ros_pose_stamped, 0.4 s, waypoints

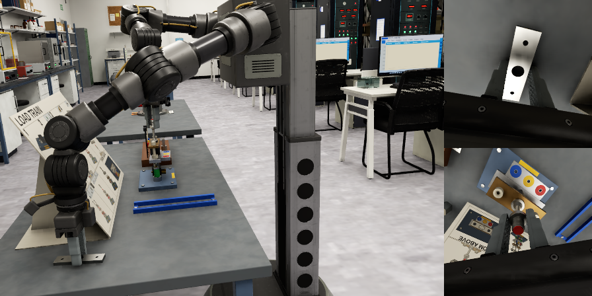R 402 4 968, -1 0 -100, -73 68 0, 24. L 578 537 775, 0 1 -100, -11 -99 -1, 30. Base. Camera 351 1436 1242, -13 -96 -25, -99 14 -5
right_pose: {position: {x: 0.4016, y: 0.0041, z: 0.9684}, orientation: {x: 0.400, y: -0.917, z: -0.001, w: 0.003}}
right_gripper: {position: 0.0240}
left_pose: {position: {x: 0.5778, y: 0.5372, z: 0.7748}, orientation: {x: -0.999, y: 0.054, z: 0.000, w: 0.003}}
left_gripper: {position: 0.0298}
base: {forward: 0.0000, left: 0.0000, turn_left: 0.000}

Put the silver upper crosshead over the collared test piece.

right_pose: {position: {x: 0.4007, y: 0.0044, z: 0.9682}, orientation: {x: 0.396, y: -0.918, z: -0.005, w: 0.004}}
right_gripper: {position: 0.0390}
left_pose: {position: {x: 0.5723, y: 0.5316, z: 0.8317}, orientation: {x: -0.996, y: 0.088, z: -0.001, w: 0.003}}
left_gripper: {position: 0.0000}
